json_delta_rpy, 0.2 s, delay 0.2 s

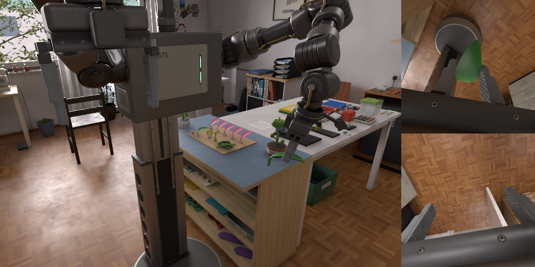R 534 -345 589, 0 0 -100, 0 100 0, 110. L 484 138 347, -24 -10 -97, 39 -92 0, 35. Base. Camera 876 -433 681, -76 52 -38, 57 82 -2

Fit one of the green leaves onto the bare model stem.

{"left": {"position": {"x": -0.2, "y": 0.3, "z": 0.2}, "grip": 0.29}, "base": {"forward": 0.1, "left": 0.0, "turn_left": 2.1}}
